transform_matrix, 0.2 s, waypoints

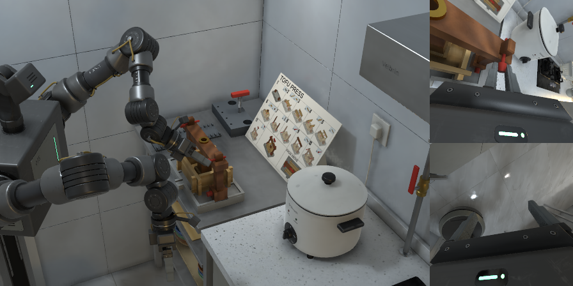R 548 -266 137, 11 -31 -94, 23 -92 33, 110. L 605 151 196, 79 5 -61, 43 -75 50, 16. Base. Camera 777 -1365 1316, -8 82 -56, 100 9 0
right matrix: 0.967 0.233 0.106 0.548 0.255 -0.916 -0.311 -0.266 0.024 0.327 -0.945 0.137; gripper: 0.110
left matrix: 0.436 0.432 0.789 0.605 0.660 -0.750 0.046 0.151 0.611 0.501 -0.612 0.196; gripper: 0.016
base: 0.000 0.000 0.000

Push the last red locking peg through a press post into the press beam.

right matrix: 0.967 0.233 0.105 0.547 0.255 -0.916 -0.311 -0.267 0.024 0.328 -0.945 0.137
left matrix: 0.428 0.439 0.790 0.614 0.666 -0.745 0.052 0.156 0.611 0.503 -0.611 0.196; gripper: 0.008
base: 0.000 0.000 -0.001
